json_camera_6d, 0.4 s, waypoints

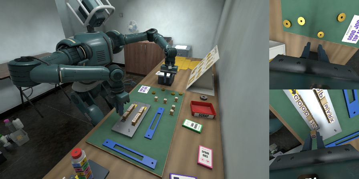R -75 111 646, 3 86 51, 71 34 -61, 16. L 242 -60 945, 2 86 50, -90 -20 38, 26. Base. Camera 511, -2 -86 -51
{"right": {"position": [-0.075, 0.111, 0.646], "rotation": [0.701, -0.376, 0.605, 0.712, 0.340, -0.614], "gripper": 0.016}, "left": {"position": [0.242, -0.060, 0.945], "rotation": [-0.429, 0.463, -0.775, -0.903, -0.201, 0.379], "gripper": 0.026}, "base": [0.000, 0.000, 0.000]}

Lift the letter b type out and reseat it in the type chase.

{"right": {"position": [-0.103, 0.102, 0.661], "rotation": [0.999, -0.031, 0.015, 0.029, 0.507, -0.861], "gripper": 0.000}, "left": {"position": [0.242, -0.060, 0.945], "rotation": [-0.429, 0.464, -0.775, -0.903, -0.201, 0.380], "gripper": 0.026}, "base": [0.000, 0.000, 0.000]}
